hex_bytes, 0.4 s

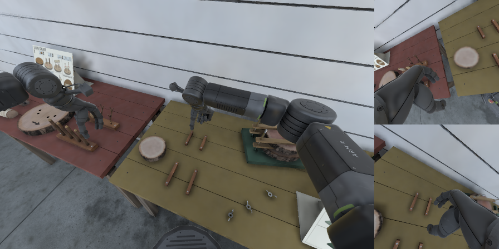R 42 486 456, -15 97 -18, 55 24 80, 54, tips 15 12 124, 24 81 125, 7 81 126, -10 40 66, -21 39 60. L -346 413 354, 0 93 -36, -4 -36 -93, 54, tips 15 -12 124, 23 -81 125, 7 -81 125, -10 -40 66, -21 -39 60. Base. Camera 685, 0 73 68, 100 0 0

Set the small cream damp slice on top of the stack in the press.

9BB672A3CA619D9CE070C80080080080080080080080080080080080080080080096E5AC9DA692A793056E9800800800800800800800800800800800800800800800800800800
